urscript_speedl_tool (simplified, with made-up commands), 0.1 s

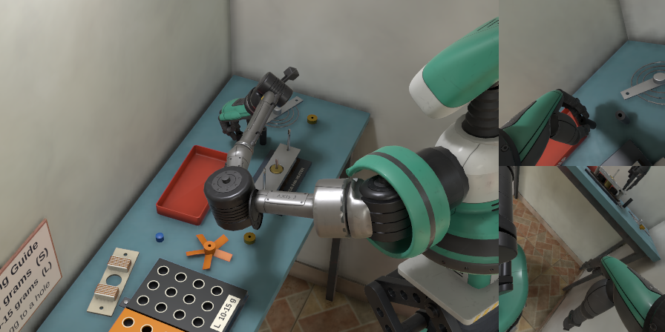R 466 1430 1321, 0 100 1, -99 0 17, 96, tips 15 -12 123, 21 106 124, 4 106 125, -12 107 122, -28 104 102. L -22 1255 1389, 0 100 -1, 82 -1 -57, 9, tips 15 -35 124, 24 -58 125, 7 -58 125, -10 -42 56, -22 -42 51. Base. Camera 2123, 0 70 71, 100 0 0

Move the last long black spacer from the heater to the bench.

right: speedl(in_tool([0.000, 0.000, 0.000, 0.00, 0.00, 0.00]), a=5)
right: rq_move(0)
right: set_thumb([0.000, 0.000, 0.000])
right: set_index([0.000, 0.000, 0.000])
right: set_middle([0.000, 0.000, 0.000])
right: set_ring([0.000, 0.000, 0.000])
right: set_little([0.000, 0.000, 0.000])
left: speedl(in_tool([0.019, -0.027, 0.059, 0.00, 0.00, 0.00]), a=5)
left: rq_move(255)
left: set_thumb([-0.006, 0.064, 0.024])
left: set_index([0.008, -0.028, 0.011])
left: set_middle([-0.001, -0.032, 0.018])
left: set_ring([0.000, 0.000, 0.000])
left: set_little([0.000, 0.000, 0.000])
set_base([0.000, 0.000, 0.00])
